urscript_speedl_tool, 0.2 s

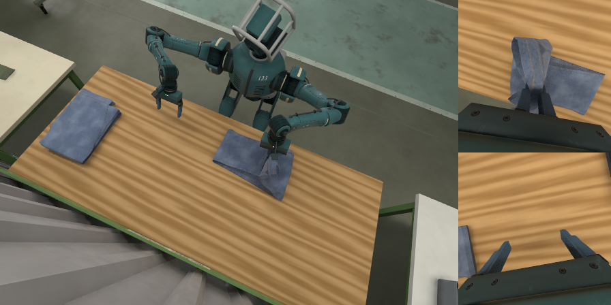R -222 942 610, -13 94 -31, -92 0 39, 100. L 258 866 354, 13 98 -16, -90 18 39, 14. Base. Camera 1112, 7 92 39, 100 -8 0

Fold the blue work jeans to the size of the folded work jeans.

speedl(in_tool([0.000, 0.000, 0.000, 0.00, 0.00, 0.00]), a=5) # right
rq_move(22) # right
speedl(in_tool([0.000, 0.000, 0.000, 0.00, 0.00, 0.00]), a=5) # left
rq_move(236) # left
set_base([0.000, 0.000, 0.00])
